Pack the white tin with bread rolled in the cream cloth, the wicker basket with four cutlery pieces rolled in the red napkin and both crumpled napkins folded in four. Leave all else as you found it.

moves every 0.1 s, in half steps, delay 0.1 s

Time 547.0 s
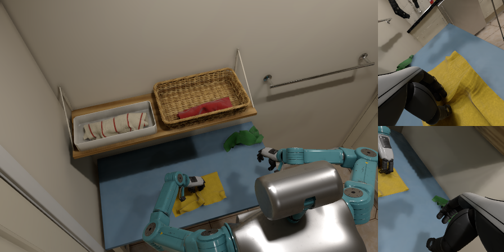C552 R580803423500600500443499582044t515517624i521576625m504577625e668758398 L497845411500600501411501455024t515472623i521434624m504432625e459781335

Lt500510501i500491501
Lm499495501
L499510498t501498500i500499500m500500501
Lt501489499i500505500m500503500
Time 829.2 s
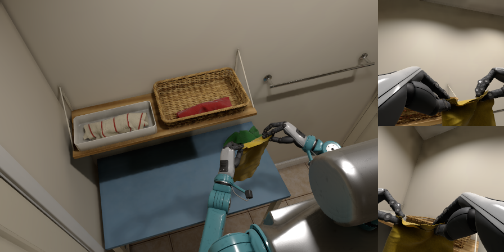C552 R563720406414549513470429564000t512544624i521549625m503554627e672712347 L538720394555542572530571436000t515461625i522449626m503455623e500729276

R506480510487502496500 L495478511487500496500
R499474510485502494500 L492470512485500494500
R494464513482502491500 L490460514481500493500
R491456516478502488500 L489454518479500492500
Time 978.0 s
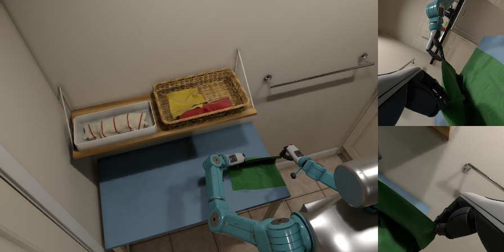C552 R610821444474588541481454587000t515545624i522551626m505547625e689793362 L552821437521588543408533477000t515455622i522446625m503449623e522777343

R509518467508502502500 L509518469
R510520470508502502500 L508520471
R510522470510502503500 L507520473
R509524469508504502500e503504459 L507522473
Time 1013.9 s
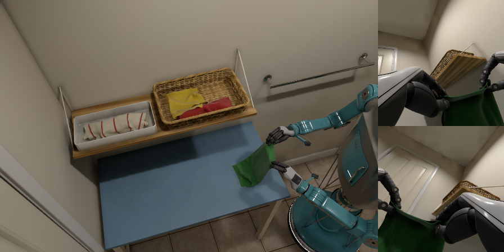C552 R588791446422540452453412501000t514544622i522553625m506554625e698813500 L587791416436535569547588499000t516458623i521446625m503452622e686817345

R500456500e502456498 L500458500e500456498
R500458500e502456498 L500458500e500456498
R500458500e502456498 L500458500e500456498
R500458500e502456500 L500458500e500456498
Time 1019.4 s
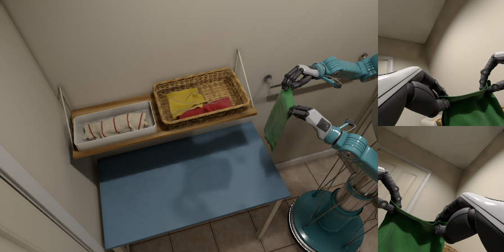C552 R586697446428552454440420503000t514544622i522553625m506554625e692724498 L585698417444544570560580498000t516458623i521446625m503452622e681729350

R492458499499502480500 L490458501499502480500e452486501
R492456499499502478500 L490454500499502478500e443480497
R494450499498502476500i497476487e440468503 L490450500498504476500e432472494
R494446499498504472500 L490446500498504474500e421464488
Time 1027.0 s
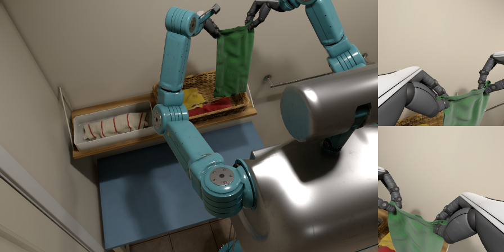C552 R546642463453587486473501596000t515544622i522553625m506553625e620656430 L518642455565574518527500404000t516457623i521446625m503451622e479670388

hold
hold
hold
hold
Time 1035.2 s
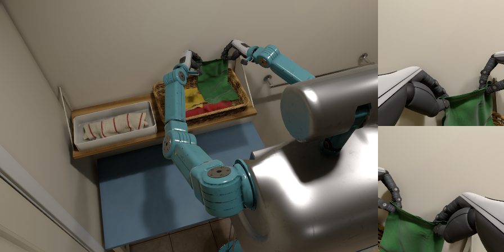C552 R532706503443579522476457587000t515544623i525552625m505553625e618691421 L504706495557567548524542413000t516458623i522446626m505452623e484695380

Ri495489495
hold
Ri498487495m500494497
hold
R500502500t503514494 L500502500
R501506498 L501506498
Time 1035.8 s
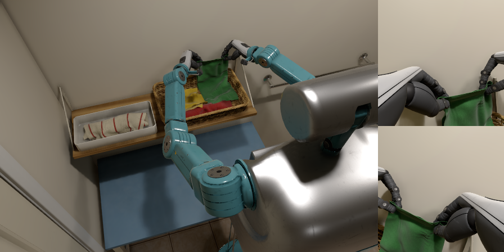C552 R532706503443579523476457587000t513543623i521553626m504553625e618691421 L504706495557567548524542413000t516458623i522446626m505451623e484695380

R502508494 L501508496
R502508492 L502508492t503472486i497522490m499506497
R502506492t504516494i499486494 L503506490t502478490i498517492m499504498
R502506492t504517493m500493497 L503508490t501484494i498513495m500501499
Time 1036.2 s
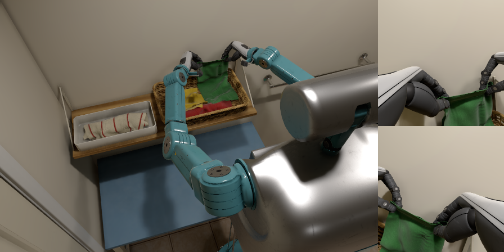C552 R532707502443579522476458587000t513543623i521553626m504553625e619692421 L504707494557567548524542413000t516458623i522447626m504452623e484697378

R503506490498500499500 L502508492
R501506490t503518492i496485493 L503506490
R501504488496500499500t503519491m501493496 L503504488498502499500m500502499
R504504487494500498500t503520491i497484493 L504506487494500498500
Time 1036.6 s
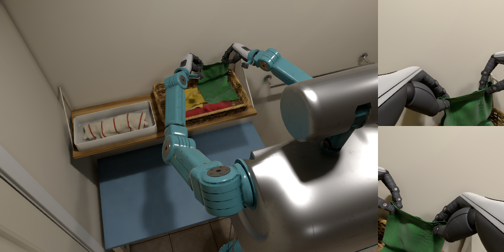C552 R533709500443579522476459588000t513543623i521553626m504552625e620694420 L505709492557567548524542413000t516458624i522446626m505451623e483699376

R504504487494500498500m501492496 L504504487492500498500
R506506487492500498500t504521491i498483493 L504506485492500498500
R504506485490500497500t504522490i496483492 L504506485492500498500
R506506481490500497500 L505506483490500497500
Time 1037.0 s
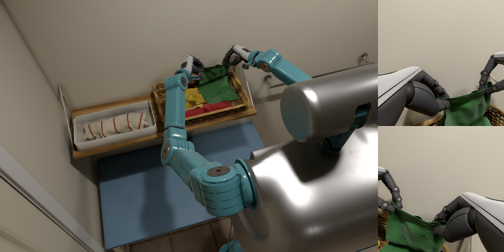C552 R534710497444581518475463590000t514543623i527551625m504553626e621695420 L506710489558569544525537411000t516458624i522446626m504451623e482701375

R506506479490500497500t504523489m501491495 L504506478488500497500
R507508477488500497500t505523489i497482491 L505508474488500497500
R507510475488500497500t506524489i498481491m501490495 L505510474488500497500
R507512475488500497500t506524488i498480490e516502501 L507512475488502497500
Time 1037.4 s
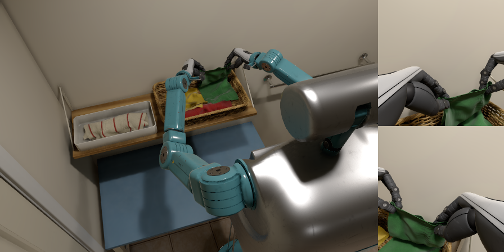C552 R535711492446583511475471592000t513544623i521552626m505553626e623696419 L507711484559571539525530408000t516458624i522446626m504451623e481703372

R507512475488500497500t506525487m500489494 L507510475488502497500
R507512475488500497500t506526487i498479490 L507512475488500497500
R507512477488498497500 L505512476490500497500
R506512479488498497500t506527486i497478489 L505514476490500497500
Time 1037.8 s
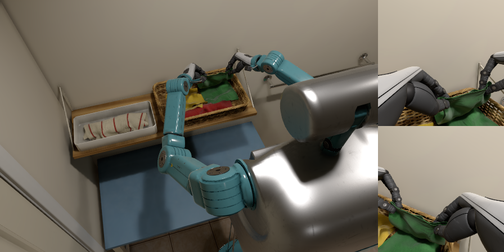C552 R537714486448585505474479594000t513544623i522552626m505553626e626697419 L508714478561572533526521406000t516458624i522446626m504451623e480705369

R506512481490500497500m500488494 L506514479490500497500
R507514481492500498500t506528485i497477488m500488493 L505514483490500497500
R505512483492500498500t506529484 L504510485492500498500
R504512485492500498500t506530484i497476488 L504510485492500498500
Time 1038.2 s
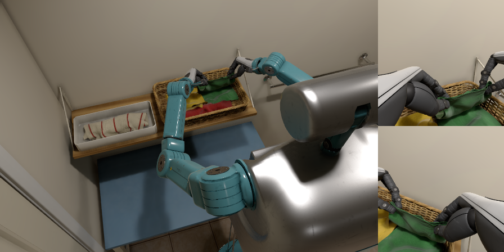C552 R538717481449586498473487595000t513544623i522552626m502553625e627698418 L510717474562573528526514405000t516458624i522446626m504451623e479706367

R503510488492500498500t506530483i497476487 L502512486492502498500
R503510490494500498500t507531483i497475487m503488494 L503512488494502498500
R503508490494500498500t507531482m503488493 L503510490496500499500
R503510490t507532482i497474486m503487493 L502508492496500499500
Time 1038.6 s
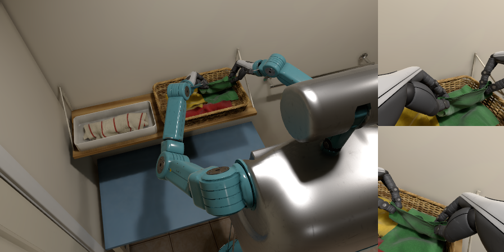C552 R539719479450587495473491596000t513544623i521553626m502553625e628699418 L510719471563573525526510404000t516458624i522446626m504451623e479707366

R502508492496500499500t507533481 L502508492494500498500
R502508492496500499500 L502508492
R502508494496500499500 L500508492496500499500
R502508494496500499500 L500506494
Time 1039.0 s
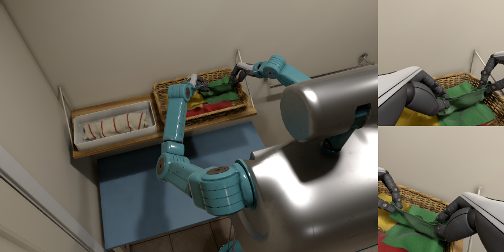C552 R539721477451587492473494596000t513545623i522553626m503553626e628699417 L511721469564574522526506404000t516458624i522446626m504451623e478708365

R501506496 L501504496498500499500
hold
hold
hold
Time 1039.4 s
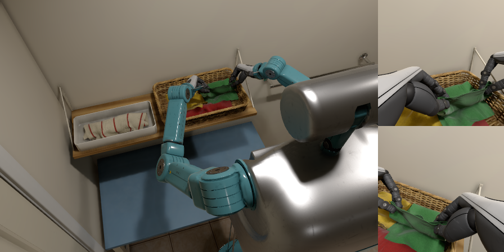C552 R539722476451587491473495596000t513545623i522553626m503553626e628700417 L511722469564574522526506404000t516458624i522446626m504451623e478708365

hold
R501502498 L500502500
R501506498504500501500 L501504498502500501500
R501508496506500502500 L499508496506500502500
R501510496506500502500 L499508496506500502500
R501510496506500502500 L499508496506500502500
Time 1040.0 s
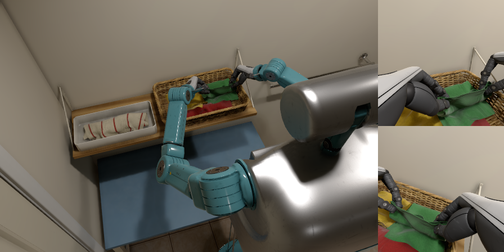C552 R539723476451587494473492596000t513545623i522553626m503553626e629701416 L511723468564573524526509404000t516458624i522446626m504451623e478709363

R501512496506500502500 L499508498506498502500
R501512498508500502500 L499510498506498502500
R501512498508500502500 L501508498506500502500
R501512496506500502500 L501510496506500502500
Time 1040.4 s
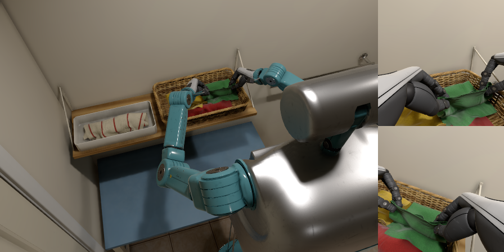C552 R539726475449586498473487595000t513545623i522552626m503553626e630704414 L511725468562573527526513404000t516458624i522446626m504451623e479711361

R501510496506500502500 L501510496506500502500
R501512498506500502500 L499508498506500502500
R501512498505500504500 L499508498506500502500
R501512498 L501510498506500502500
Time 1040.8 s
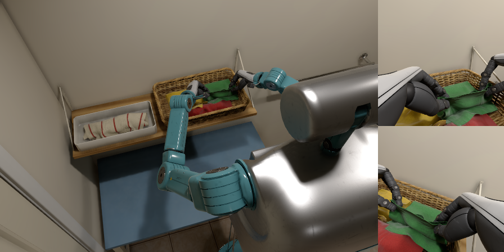C552 R539728475448585501474482595000t513544623i522552626m503553626e631706412 L511727467562573530526517405000t516458624i522446626m504451623e479713359

R501510498504500501500 L501508498504500501500
R501510498504500499500 L500506500504500501500
R500508500504500501500 L500506500504500501500
R500504500
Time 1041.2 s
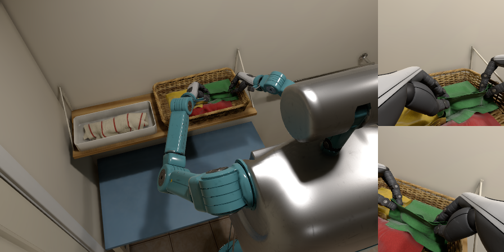C552 R539730475448585504474480594000t513544623i522552626m503553626e632708411 L511728467561572533526521406000t516458624i522446626m504451623e479714358

hold
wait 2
R501502498 L501500496
R501504496 L502502494
R502506492501502498500 L500502492
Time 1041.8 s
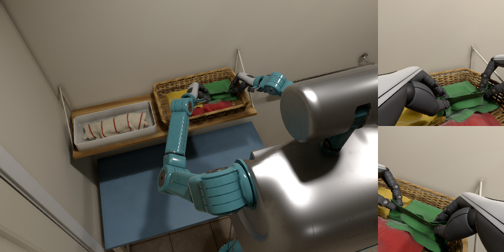C552 R539730475447585504474479594000t513544623i522552626m503553626e632708410 L511728467561572533526521406000t516458624i522446626m504451623e479714357

R502504492 L500500492
R502504492 L500502492
R504506493 L503502490
R504506493 L503502490
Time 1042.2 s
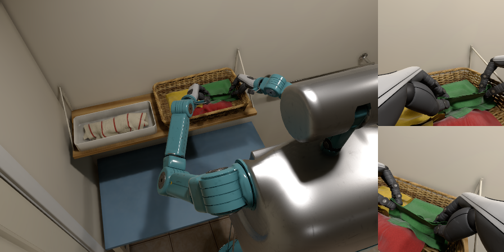C552 R540731473448585505474479594000t513544623i522552626m503553626e633709409 L512729465561572533526521406000t516458624i522446626m504451623e479715356

R504504493 L502502492
R502502492 L500502494
R502502494 L499500496
hold
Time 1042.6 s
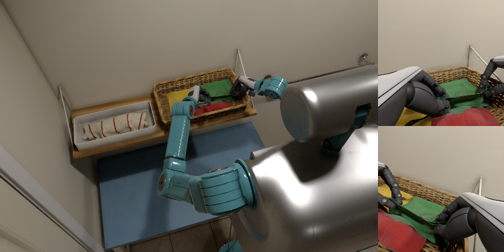C552 R540732471448585505474479594000t513544623i522552626m503553626e633710408 L512729463561572533526521406000t516458624i522446626m504451623e479716354

L501500498
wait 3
Li498514494
Rt506528485i497478489m501489494 Lt501487495i498512495m500501499
Rt504512495i498490495m501496497 Lt500496498i499505498m500497501
Rt502496501i499502499m501503500 Lt500504500i499498499m500493502
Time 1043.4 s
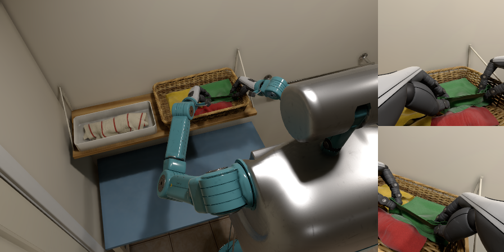C552 R540732471448585505474479594000t513544623i522553626m503553625e633710408 L512729463561572533526521406000t516458624i522445626m504450623e479716354

Rt502491502i500505500m501505500 Lt499506501i499497499m500492502
Rt503490502i500504500m501504500 Lt500506501m500494501
Ri500503500
Rt500498500i500501500m500501500 Lt500501500m500499500
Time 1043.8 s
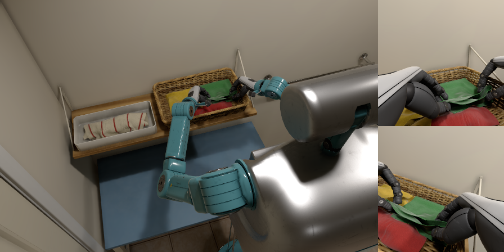C552 R541732471448585505474479594008t516535625i521558626m504558626e634710408 L512729463561572533526521406007t515464625i521443625m504442625e479716354

Lt500501500i500499500
Rt499499500i500502500m500502500 Lt500502500i500497500m500498500
Rt500498500
hold
Lt500501500
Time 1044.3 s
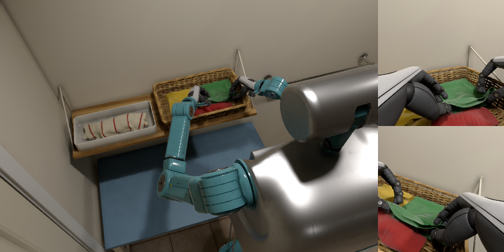C552 R541732471448585505474479594011t515534625i521560626m504560626e634710408 L512729463561572533526521406011t515466625i521440625m504440625e479716354

Rt500498500i500502500m500502500 Lt500503500i500498500m500498500
R501500498
Ri500502500
Lm500499500
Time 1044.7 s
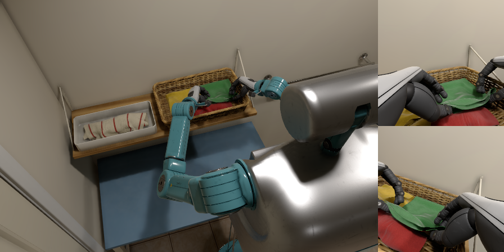C552 R541732471448585505474479594015t515532625i521562626m504562626e634710408 L512729463561572533526521406016t515469625i521438625m504438625e479716354

Rt500498500i500502500m500502500 L500498500t500501500i500499500m500499500
Ri500501500 L501498498m500499500
Rt500499500m500501500
Li500499500m500499500
R501498498i500501500 L498500499t500501500
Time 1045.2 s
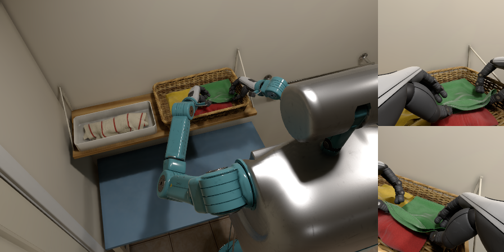C552 R541732471448585505474479594018t515530625i521563626m504564626e634710408 L512729463561572533526521406018t515470624i521437625m504437625e479716354

R502496499t500499500 L499498498
R505494497 L497494495
R507492498m500501500 L495494494i500499500m500499500
R507492496 L493492494
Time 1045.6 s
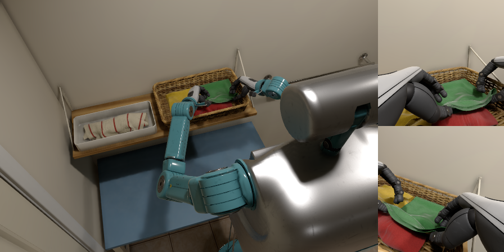C552 R542731470448585505475479594020t515529625i521564626m504564626e635710408 L511728462561572533526521406019t515470624i521436625m504436625e478716353

R506490495 L494492492
R506490495 L496492493
R507492498 L495494494
R507492498 L493492494
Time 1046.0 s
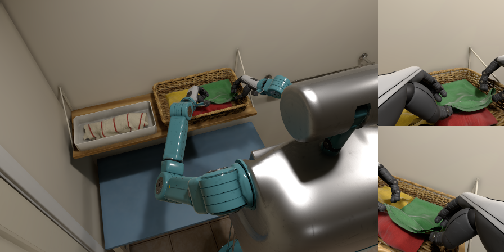C552 R543729470448585505474479594020t515529625i521564626m504564626e636710408 L510727461561572533526521406020t515470624i521436625m504435625e477716352

R507492498 L492492493
R505492497 L492492493
R505492497 L493494494
R505492497 L493494494
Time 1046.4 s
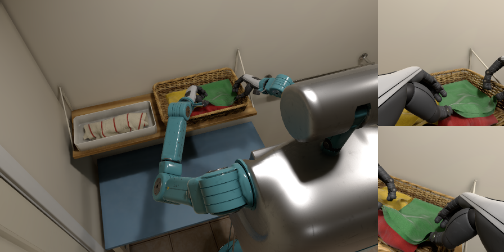C552 R544727469448585505474479594020t515529625i521564626m504564626e637710408 L509725459561572533526521406020t515470624i521436625m504435625e476715351

R505490497 L493492496
R505490497 L493492496
R506490500 L493490496
R506490500 L493490496
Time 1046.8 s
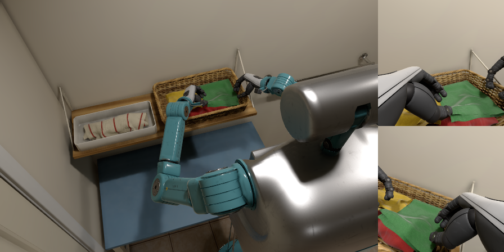C552 R545725469448585505474479594020t515529625i521564626m504564626e638709408 L507723458561572533526521406020t515470624i521436625m504435625e474715350

R504490499 L495490496
R504490499 L495490496
R504488499t500499500i500501500 L495490496t500501500
R504488499 L495490496
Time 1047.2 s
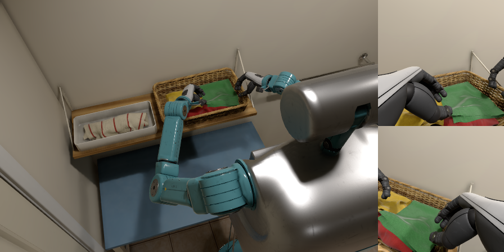C552 R546723468448585505474479594020t515529625i521564626m504564626e639708409 L506721457561572533526521406020t515470624i521436625m504435625e473714350

R504488499 L495492496
R504490499e508490507 L494490498
R504490499 L494490498
R504490501m500501500 L496490499i500499500m500499500
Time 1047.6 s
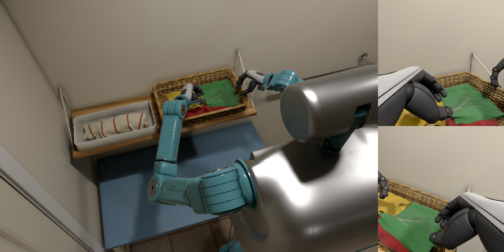C552 R547721468448585505475479594021t515528625i521565626m504564626e641707410 L505719457561572533526521406021t515471624i521436625m504435625e472713350

R504490501 L497490497
R504488501 L497490497
R502488499 L494490498
R502488499 L494490498
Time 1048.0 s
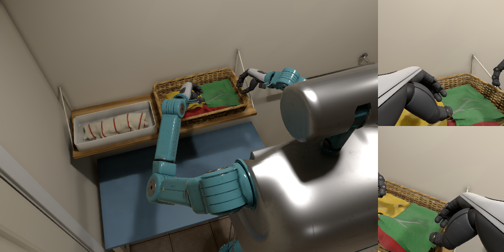C552 R548718468448585505474479594022t515529625i521565626m504565626e641706411 L504717456561572533526521406021t515471624i521435625m504435625e471713350

R504490501 L496490499
R504492501 L498494499
hold
hold
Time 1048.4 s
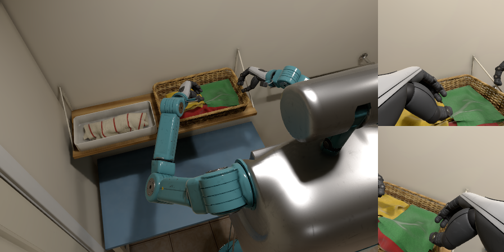C552 R549717468448585505474479594022t515529625i521565626m504565626e642705411 L504716456561572533526521406021t515471624i521435625m504435625e471712350

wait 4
R499500498
hold
hold
hold
R493502508502500499500t500501500i500499500m500499500
R487504517505500497500t500503500i500497500m500497500
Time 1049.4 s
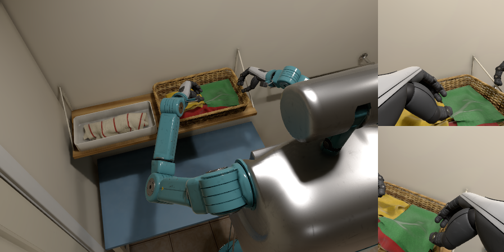C552 R548717468448585505474479594022t515529625i521565626m504565626e641706411 L504716456561572533526521406021t515471624i521435625m504435625e471712350

R483506522506500495500t501505499i500497499m500498499
R483506524506502493500t500502500i500497500m500497500
R483508524506502493500t500504499i500497499m500498499
R483510522508502494500t501509498i499494499m500497499
